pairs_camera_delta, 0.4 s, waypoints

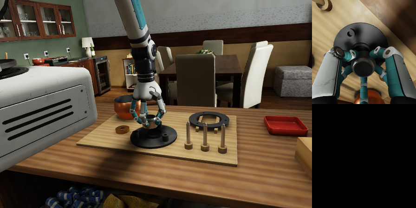R -24 58 786, 7 94 32, -82 -13 56, 51, tips 0 -34 147, 32 -10 145, 19 27 146, -20 27 146, -33 -11 145. Base. Camera 393, -7 -94 -32

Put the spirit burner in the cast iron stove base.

position x=+10 y=+17 z=+6 rotation rx=+0.0 ry=+0.1 rz=-0.3 grip=-15 thumb thumb_x=+0 thumb_y=+18 thumb_z=-7 index index_x=-17 index_y=+6 index_z=-8 middle middle_x=-13 middle_y=-18 middle_z=-10 ring ring_x=+13 ring_y=-18 ring_z=-10 little little_x=+17 little_y=+6 little_z=-7 | base forward=+0 left=+0 turn_left=+0.0
